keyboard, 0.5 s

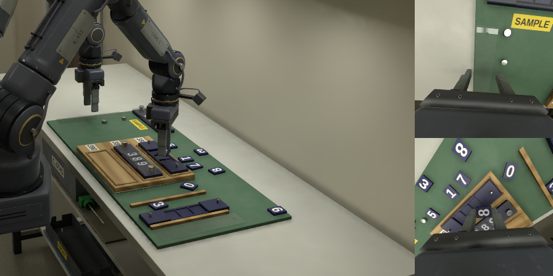R -74 651 1578, 0 100 -1, -17 -1 -99, 35. L -319 671 1945, 0 100 0, 48 0 -88, 57. Base. Camera 726, 2 36 93, 100 -6 0

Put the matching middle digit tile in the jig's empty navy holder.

R> a4 f10 w38 e41 x35
